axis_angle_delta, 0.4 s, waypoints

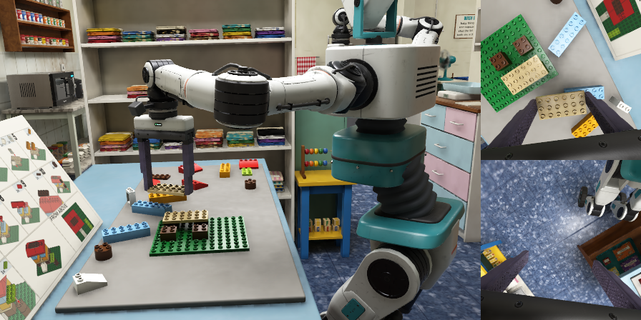R 341 -377 1080, 0 0 -100, 0 100 0, 128. L 361 470 926, 1 0 -100, 95 32 1, 95. Base. Camera -353 1082 1222, 61 -75 -25, -78 -62 -3

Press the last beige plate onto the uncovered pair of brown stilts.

right position: 0.0 0.0 0.0
left position: -9.9 5.9 0.2; rotation: -0.02 0.02 1.00 18.3; gripper: 8.5
